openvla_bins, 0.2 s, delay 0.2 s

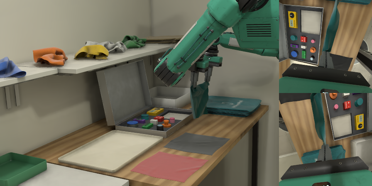R 345 -71 1994, -11 97 21, -85 -20 49, 2. L 256 -40 1855, -5 94 35, 85 22 -48, 2. Base. Camera 585, -4 -98 -21

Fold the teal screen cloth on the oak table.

133 144 129 129 129 130 0 132 145 129 128 128 128 0 128 128 128
